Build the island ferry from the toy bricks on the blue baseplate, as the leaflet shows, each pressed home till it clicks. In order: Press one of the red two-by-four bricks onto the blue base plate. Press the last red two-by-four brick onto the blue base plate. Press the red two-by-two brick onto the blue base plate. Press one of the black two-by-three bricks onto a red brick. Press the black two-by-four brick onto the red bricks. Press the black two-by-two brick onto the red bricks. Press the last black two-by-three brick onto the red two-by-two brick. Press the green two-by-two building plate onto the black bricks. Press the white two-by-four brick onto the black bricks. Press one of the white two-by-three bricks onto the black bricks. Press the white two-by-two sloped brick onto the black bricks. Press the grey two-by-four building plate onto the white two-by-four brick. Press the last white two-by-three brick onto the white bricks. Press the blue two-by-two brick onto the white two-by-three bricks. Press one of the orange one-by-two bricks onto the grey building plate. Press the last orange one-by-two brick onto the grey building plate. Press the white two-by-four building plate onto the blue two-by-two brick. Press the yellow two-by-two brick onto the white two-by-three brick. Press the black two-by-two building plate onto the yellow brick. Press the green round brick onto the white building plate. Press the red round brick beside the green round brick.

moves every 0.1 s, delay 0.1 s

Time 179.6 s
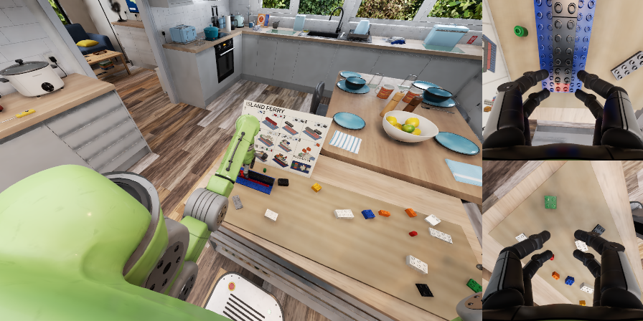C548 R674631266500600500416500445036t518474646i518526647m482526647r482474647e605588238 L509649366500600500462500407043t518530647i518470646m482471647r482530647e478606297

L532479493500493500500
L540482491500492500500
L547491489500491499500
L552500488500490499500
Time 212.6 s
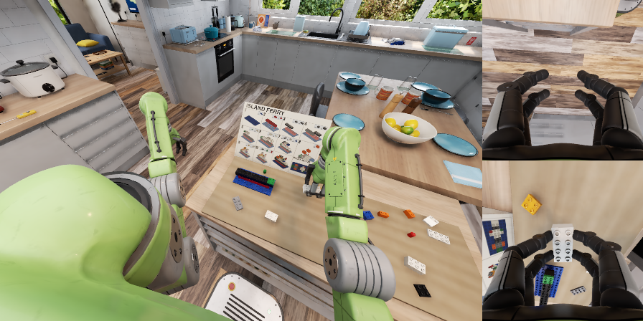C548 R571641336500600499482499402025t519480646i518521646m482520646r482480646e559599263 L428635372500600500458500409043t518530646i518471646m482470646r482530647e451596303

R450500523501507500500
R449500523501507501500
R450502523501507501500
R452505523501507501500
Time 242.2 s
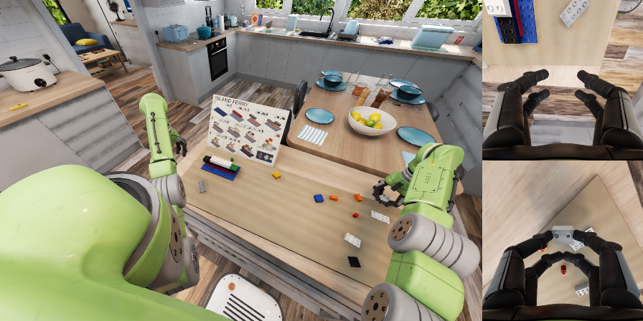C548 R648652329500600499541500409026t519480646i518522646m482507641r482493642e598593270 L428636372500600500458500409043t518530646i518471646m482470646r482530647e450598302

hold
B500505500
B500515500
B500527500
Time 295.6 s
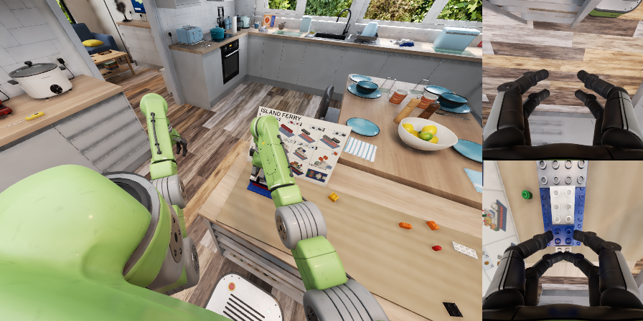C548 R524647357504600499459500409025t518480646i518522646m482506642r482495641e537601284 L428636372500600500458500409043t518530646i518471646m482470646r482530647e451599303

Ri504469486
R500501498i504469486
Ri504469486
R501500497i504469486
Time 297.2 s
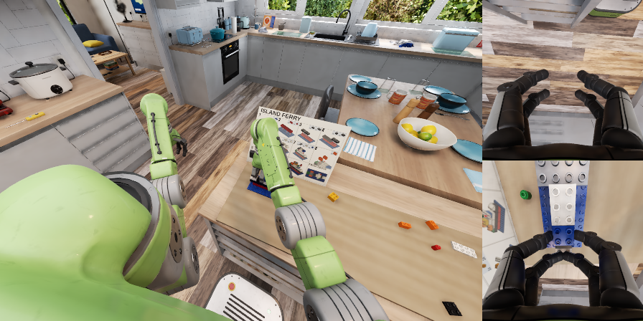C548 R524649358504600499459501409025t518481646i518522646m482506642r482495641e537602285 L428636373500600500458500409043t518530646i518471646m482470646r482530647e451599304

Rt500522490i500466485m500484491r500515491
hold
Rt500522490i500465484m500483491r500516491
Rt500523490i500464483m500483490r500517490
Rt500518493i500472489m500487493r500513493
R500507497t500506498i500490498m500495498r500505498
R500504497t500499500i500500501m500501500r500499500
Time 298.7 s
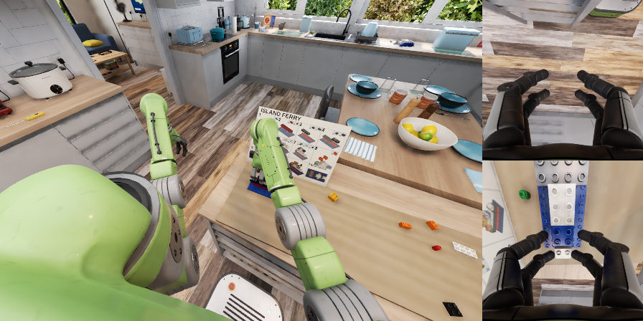C548 R524649357504600499459500409046t519470646i518532646m482524645r482476645e537602284 L428636372500600500458500409043t518530646i518471646m482470646r482530647e451599303

Rm500504501
hold
Rr500499500
R501496498m500501500r500499500
R501492498
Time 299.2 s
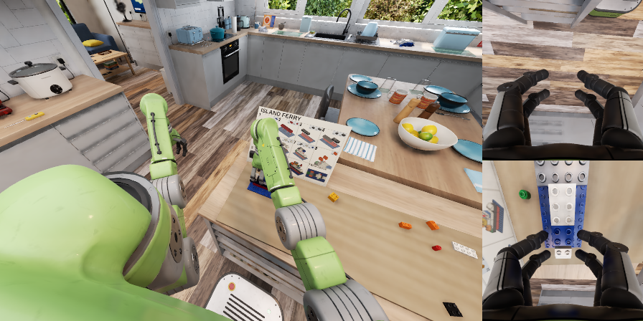C548 R524649357504600499459500409044t519470647i518531646m482529647r482471647e537602284 L428636372500600500458500409043t518530646i518471646m482470646r482530647e451599303

R504487497500502500500
R508483496500505500500
R516479493501509500500
R524479490501513500500
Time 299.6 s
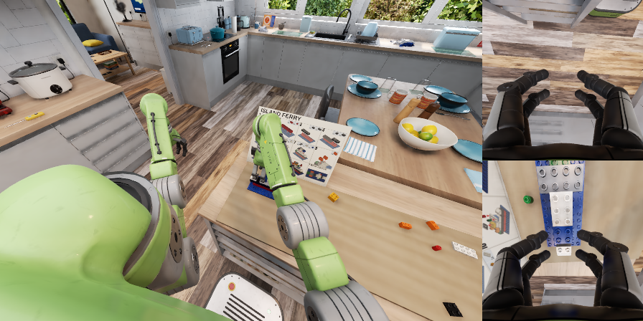C548 R527643356504600499453501412044t519470647i518530646m482530647r482470647e539600283 L428636372500600500458500409043t518530646i518471646m482470646r482530647e451599303

R533481487500519500500
R540483485500523500500t500503500i500497500m500497500r500503500
R548489482500527500500t500505500i500495500m500495500r500505500
R553494480501530500500t500505500m500495500
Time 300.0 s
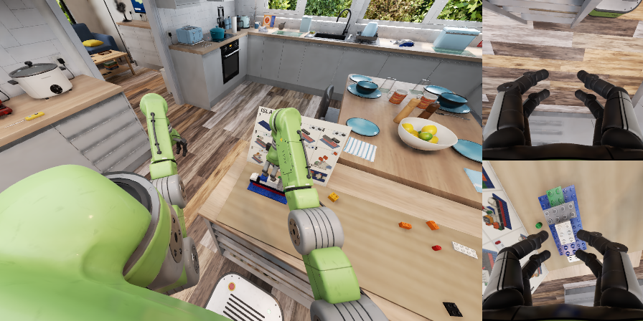C548 R540636352503600500432502427041t519472647i518529646m482528647r482472647e544599280 L428636372500600500458500409043t518530646i518471646m482470646r482530647e451599303

R555498480500532499500t500505500i500495500m500495500r500505500
R556499480500533499500i500495500m500496500r500504500
R556500480500533500500t500503499i500496499m500495499r500504499
R556500479500533500500t500508498i500489497m500488497r500511497
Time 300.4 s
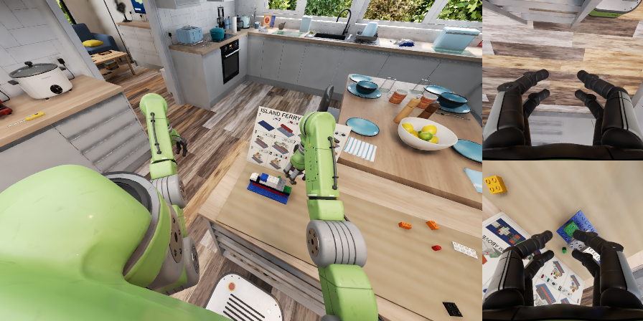C548 R562636344503600500407503464029t519478647i518523646m482523647r482477646e554601273 L428636372500600500458500409043t518530646i518471646m482470646r482530647e450599303

R555500479500532500500t500501500i500498500m500498500r500502500
R555500479500532500500t500498501i500502501m500503501r500498501
R555500480501532500500
R555500480500532500500
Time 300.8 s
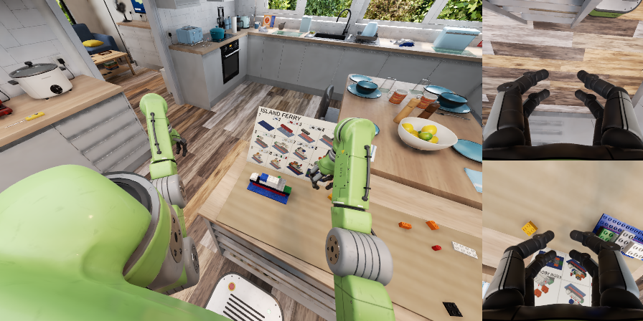C548 R584636336502600500400502509025t519479646i518520646m482520646r482480646e564601267 L428636372500600500458500409043t518530646i518471646m482470646r482530647e450599303

R555500480500532499500
R555499480500532499500
R555500479501532500500
R554499479501532500500
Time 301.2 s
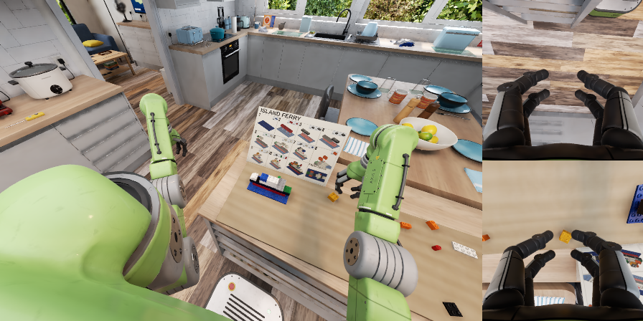C548 R607636329501600499415501552027t519479647i518522646m482521647r482479646e573601264 L428636372500600500458500409043t518530646i518471646m482470646r482530647e450599303

R554499480501532500500
R554500480500532500500
R555502480500532499500
R555504480500532499500
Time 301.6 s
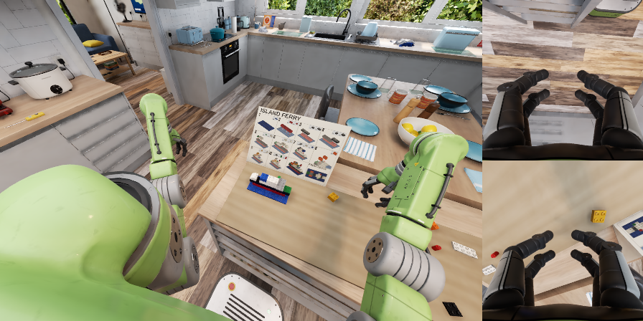C548 R632636320500600499452501588027t519479647i518522646m482521647r482479646e588601263 L428636372500600500458500409043t518530646i518471646m482470646r482530647e450599303

R554509480501532499500
R554514479501531500500
R552521480501530500500
R549525481501529499500
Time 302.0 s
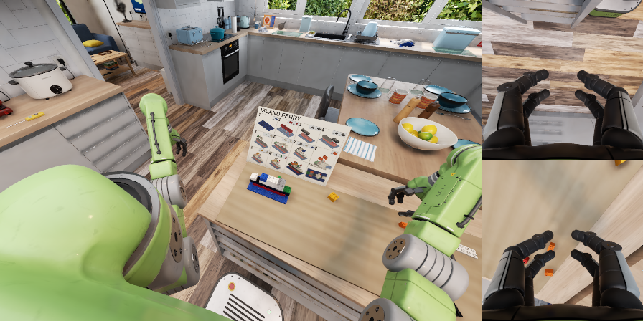C548 R654642312499600500495500600027t519479647i518522646m482521647r482479646e601605263 L428636372500600500458500409043t518530646i518471646m482470646r482530647e450599303

R542528484500526499500
R536528486500522499500
R526524490501516499500
R518520493501511498500
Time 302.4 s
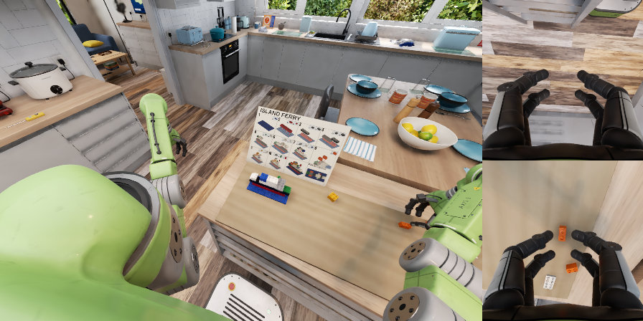C548 R669653306498600499527501596027t519479647i518522646m482521647r482479646e610606261 L428636372500600500458500409043t518530646i518471646m482470646r482530647e450599303

R510513496501506498500
R504508498501503499500
hold
hold
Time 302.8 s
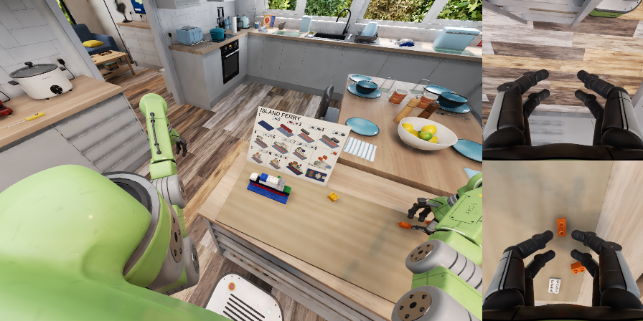C548 R672657305499600500533500594027t519479647i518522646m482521647r482479646e611606260 L428636372500600500458500409043t518530646i518471646m482470646r482530647e450599303

hold
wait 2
R498500500
hold
hold
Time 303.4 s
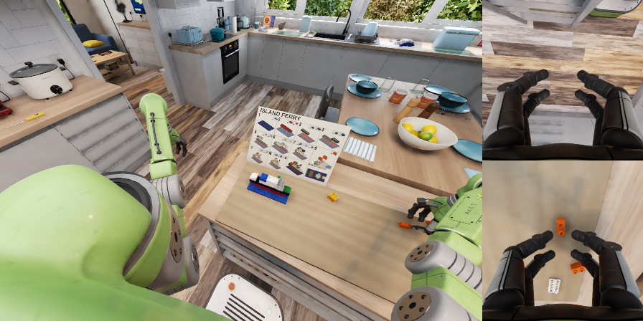C548 R672657306500600500533500594027t519479647i518522646m482521647r482479646e611606260 L428636372500600500458500409043t518530646i518471646m482470646r482530647e450599303

hold
R498499499
R497500498
R496503498500499499500
R497506498
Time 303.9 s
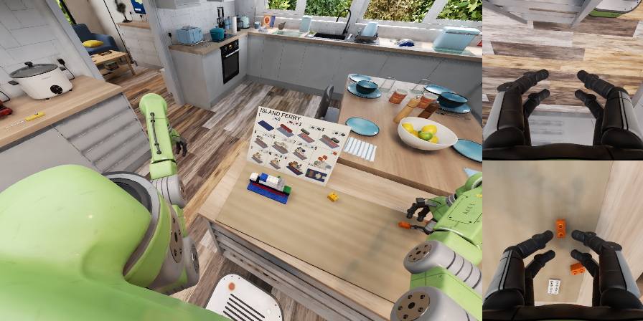C548 R672658306500600500533500595027t519479647i518522646m482521647r482479646e610607260 L428636372500600500458500409043t518530646i518471646m482470646r482530647e450599303

R498508499
R499509499
R499509499
R499508499t500503500i500498500m500497500r500502500
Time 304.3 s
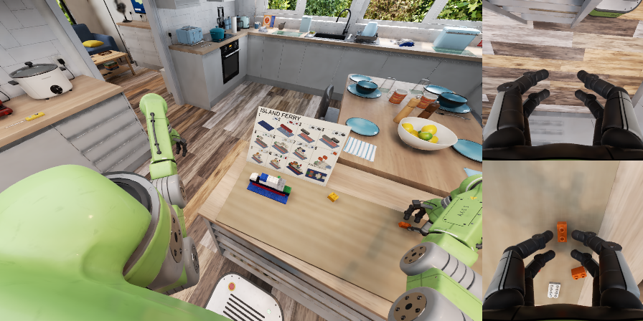C548 R671661306500600500532500595027t519479647i518522646m482521647r482479646e610609260 L428636372500600500458500409043t518530646i518471646m482470646r482530647e450599303

R499506499t500505500i500496500m500495500r500504500
R499503499t500505500i500496500m500495500r500504500
Rt500505500i500496500m500495500r500504500
Rt500505500i500496500m500495500r500504500
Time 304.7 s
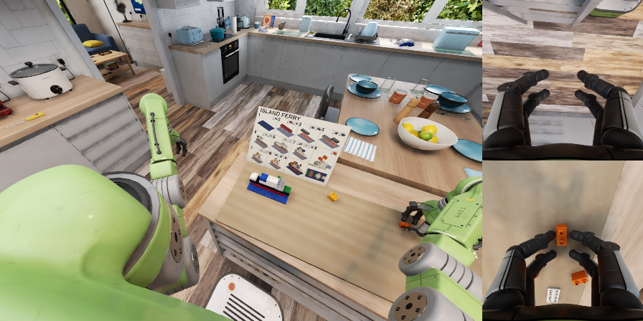C548 R671664306500600500532500595019t519484647i518518646m482517647r482482646e609609260 L428636372500600500458500409043t518530646i518471646m482470646r482530647e450599303

Rt500505500i500496500m500495500r500504500
Rt500505500i500496500m500495500r500504500
Rt500500499i500501500m500495500r500504500
Rt500499499m500495500r500504500
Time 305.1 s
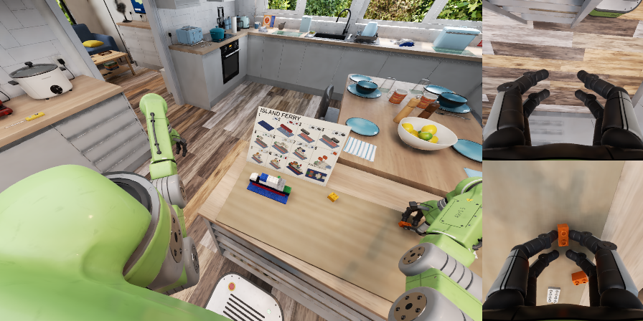C548 R671664306500600500532500595013t519487647i518516647m482512647r482486646e609609260 L428636372500600500458500409043t518530646i518471646m482470646r482530647e450599303

Rm500495499r500505500
Rm500495500r500505500
Rr500505500
Rt500501500i500498500m500499500r500501500
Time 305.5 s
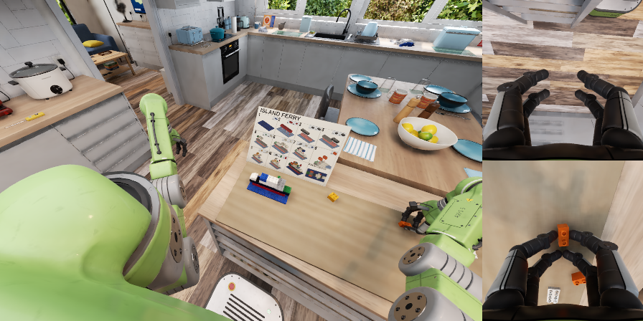C548 R671664306500600500532500595015t519486646i518517647m482506647r482491647e609609259 L428636372500600500458500409043t518530646i518471646m482470646r482530647e450599303

Rt500511495i500483493m500485491r500516492
Rt500521490i500469485m500471481r500529482
Rt500527485i500463477m500464473r500537474
Ri500464478
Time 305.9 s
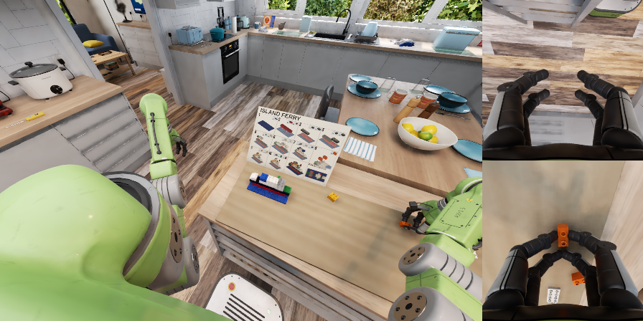C548 R671664306500600500532500595010t519488646i518514646m482504645r482494646e609609260 L428636372500600500458500409043t518530646i518471646m482470646r482530647e450599303

Rm500465475r500535475
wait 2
R498496499
R496492499
R491486501
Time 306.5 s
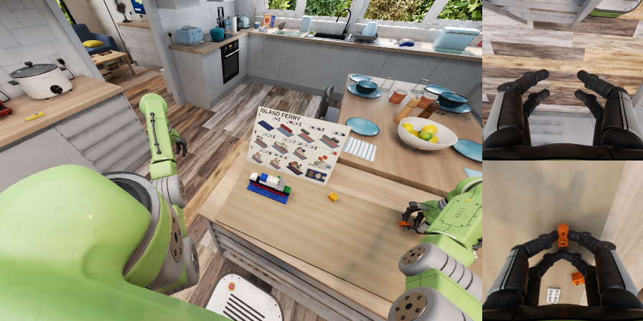C548 R671664306500600500532500595009t519489646i518514645m482504645r482494646e609609259 L428636372500600500458500409043t518530646i518471646m482470646r482530647e450599303

R485480503
R477472505
R470467507500501501500
R463467509
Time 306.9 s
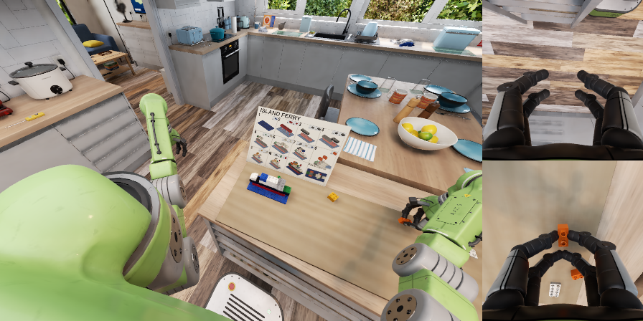C548 R665656307501600500532499595009t519489646i518514645m482504645r482494646e606612260 L428636372500600500458500409043t518530646i518471646m482470646r482530647e450599303

R460471510499501501500
R455475511499501501500
R450478512499502501500
R445484512
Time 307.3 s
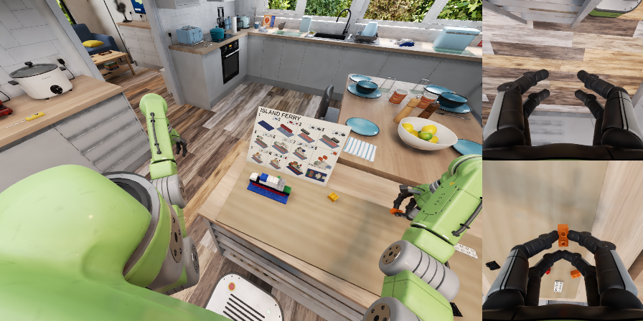C548 R650644312501600501533499594009t519489646i518514645m482504645r482494646e598610261 L428636372500600500458500409043t518530646i518471646m482470646r482530647e450599303

R445491513
R445496514500501501500
R446499514500502501500
R446500513
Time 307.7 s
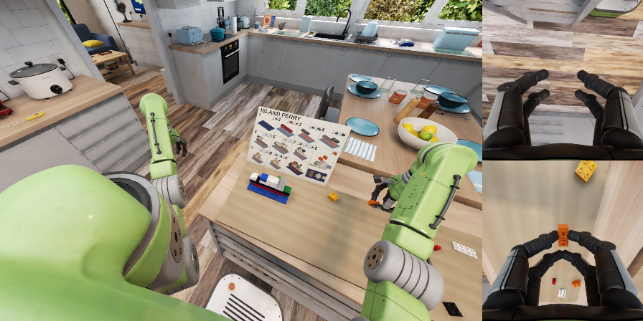C548 R625639318501600501535499594009t519489646i518514645m482504645r482494646e581606260 L428636372500600500458500409043t518530646i518471646m482470646r482530647e450599303

R445500513499502501500
R445500513
R446500514500501501500
R447500513500501501500
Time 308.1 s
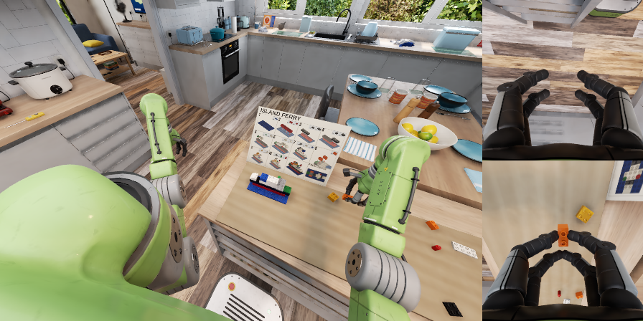C548 R606640323501600500537500593009t519489646i518514645m482504645r482494646e573605259 L428636372500600500458500409043t518530646i518471646m482470646r482530647e450599303

R447499513500502501500
R446499513
R446499513500501501500
R447500513500501501500
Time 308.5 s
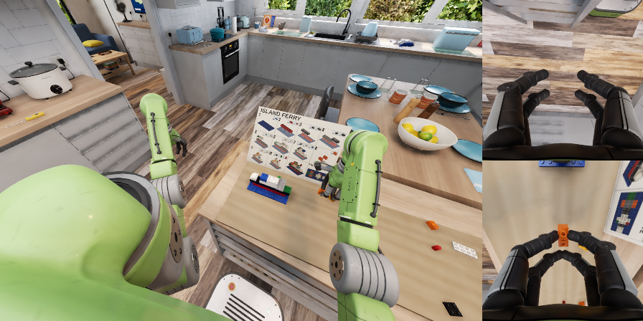C548 R584640330501600500539500592009t519489646i518514645m482504645r482494646e564605260 L428636372500600500458500409043t518530646i518471646m482470646r482530647e450599303

R448501513
R452502512501501501500
R458504510501502501500
R466505508
